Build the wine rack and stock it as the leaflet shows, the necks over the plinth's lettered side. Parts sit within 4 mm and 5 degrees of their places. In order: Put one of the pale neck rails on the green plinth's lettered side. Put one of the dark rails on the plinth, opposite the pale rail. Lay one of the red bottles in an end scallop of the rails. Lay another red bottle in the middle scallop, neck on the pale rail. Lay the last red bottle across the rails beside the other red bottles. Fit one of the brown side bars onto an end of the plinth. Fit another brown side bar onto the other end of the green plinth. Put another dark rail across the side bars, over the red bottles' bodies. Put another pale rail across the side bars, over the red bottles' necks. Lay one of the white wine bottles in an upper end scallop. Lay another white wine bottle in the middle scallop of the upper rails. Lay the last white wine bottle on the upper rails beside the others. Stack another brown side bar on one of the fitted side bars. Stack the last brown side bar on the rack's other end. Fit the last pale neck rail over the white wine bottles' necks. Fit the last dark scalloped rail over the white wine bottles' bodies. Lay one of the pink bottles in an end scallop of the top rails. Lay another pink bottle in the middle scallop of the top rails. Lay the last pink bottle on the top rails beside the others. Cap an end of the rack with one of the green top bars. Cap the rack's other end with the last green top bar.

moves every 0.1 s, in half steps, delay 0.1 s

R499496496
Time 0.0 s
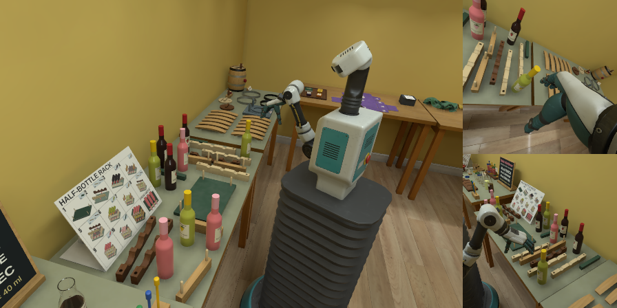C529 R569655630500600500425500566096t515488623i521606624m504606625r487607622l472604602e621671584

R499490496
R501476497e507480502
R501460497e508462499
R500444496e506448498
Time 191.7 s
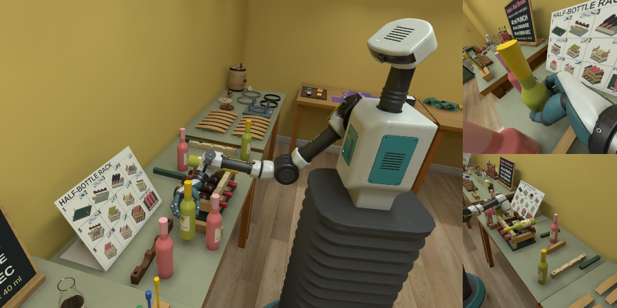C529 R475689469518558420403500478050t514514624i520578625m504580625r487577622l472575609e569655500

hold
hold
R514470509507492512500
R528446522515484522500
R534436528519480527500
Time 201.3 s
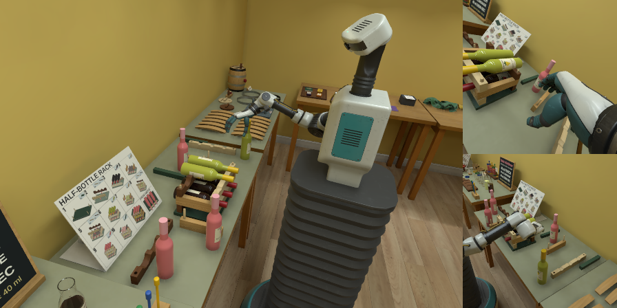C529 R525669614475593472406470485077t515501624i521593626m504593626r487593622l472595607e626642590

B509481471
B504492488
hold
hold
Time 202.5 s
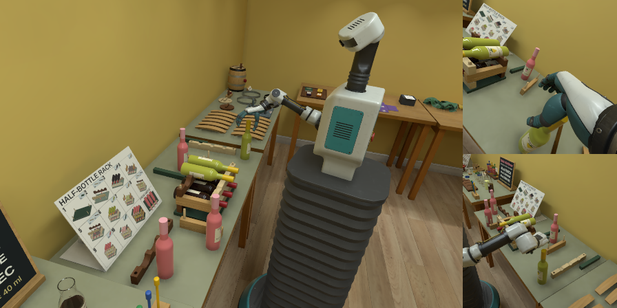C529 R537668631473593475405470493077t515501624i521593626m504593626r487593622l472595607e635642598

R504500516489508500500
R509502535476518499500
R510504543471522498500
R509506541471522498500
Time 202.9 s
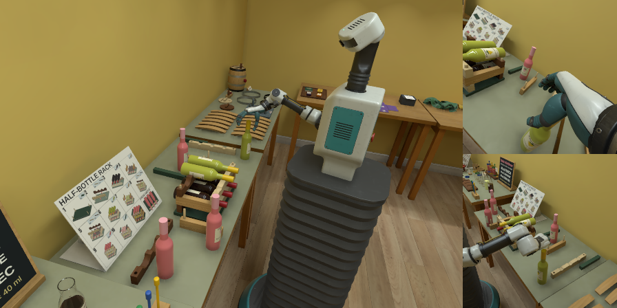C529 R537669634472591469404471502077t515501624i521593626m504593626r487593622l472595607e634641599

R511506539473522497500
R512508538474522499500
R515512539472522500500
R519518538472522500500
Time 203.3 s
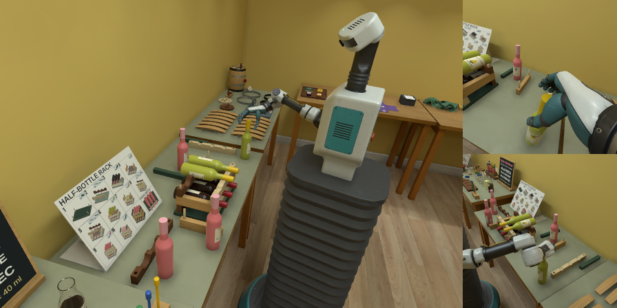C529 R539671642467583456406474522077t515501624i521593626m504593626r487593622l472595607e633639601

R522524534473522502500
R527528530473522502500
R532532526473522502500
R533532524474522504500
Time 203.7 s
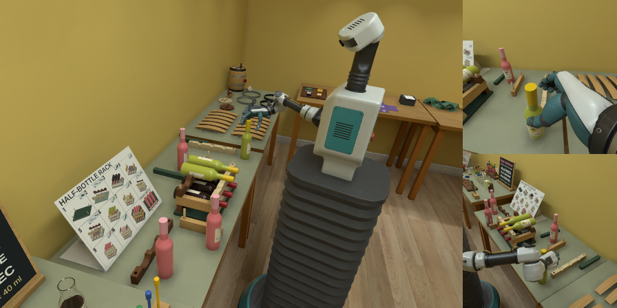C529 R544676650458572445412481542077t515501624i521593626m504593626r487593622l472595607e631637602

R535532523474522504500
R536530521474522504500
R535528519474522504500
R532524516474522506500
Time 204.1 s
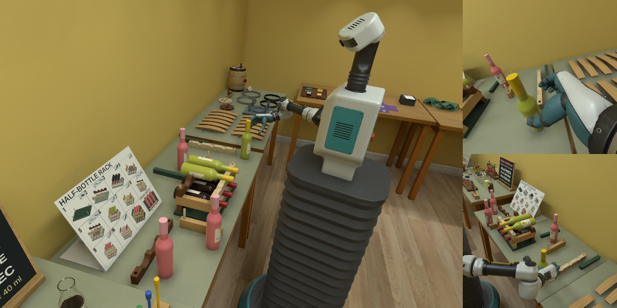C529 R550683656447559439420489559077t515501624i521593626m504593626r487593622l472595607e631636603

R526516511472522506500
R523510508475520507500
R514502503484512504500
hold
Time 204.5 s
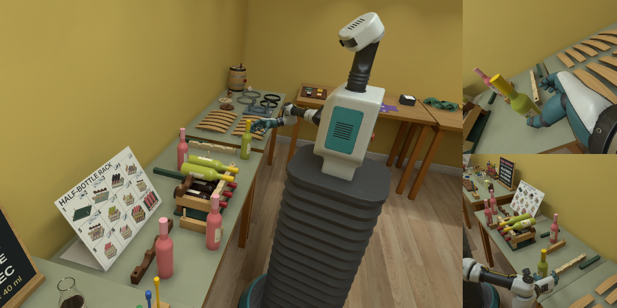C529 R556687659435544439431498572077t515501624i521593626m504593626r487593622l472595607e631636603

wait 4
R500496494
hold
hold
R500494494
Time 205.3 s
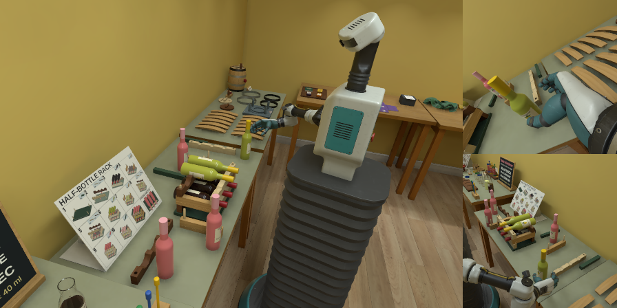C529 R556687660433542439432500573077t515501624i521593626m504593626r487593622l472595607e631636603

hold
R497498493
R479516478
R459536460
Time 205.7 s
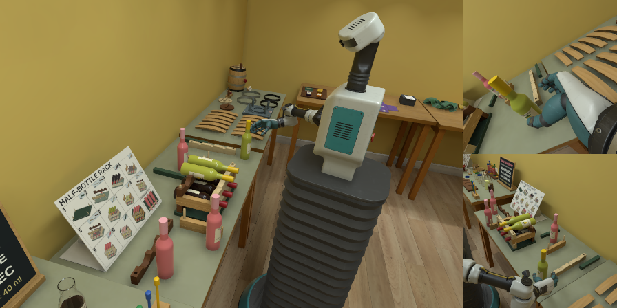C529 R556688659433542439432500573077t515501624i521593626m504593626r487593622l472595607e632636603

R448546449
R451544450
R460536457
R470526467
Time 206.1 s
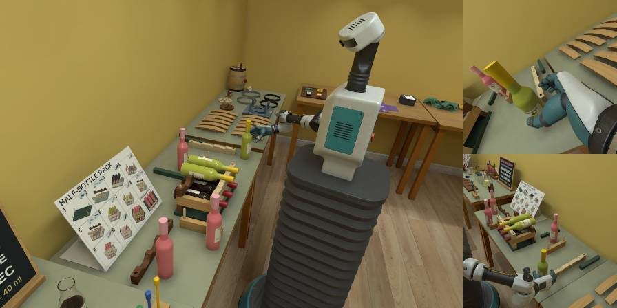C529 R546697651433542438432500573077t515501624i521593626m504593626r487593622l472595607e627642598

R478518476
R484512480
hold
hold
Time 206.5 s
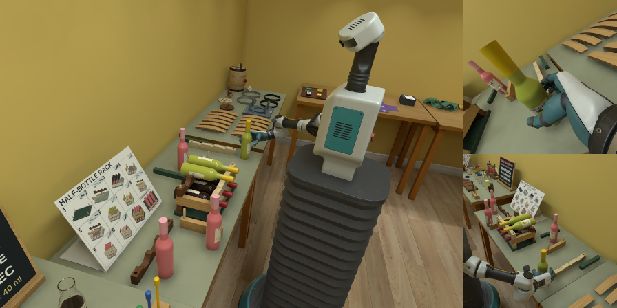C529 R541702646433542439432500573077t515501624i521593626m504593626r487593622l472595607e623645595

hold
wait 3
R501496497
hold
hold
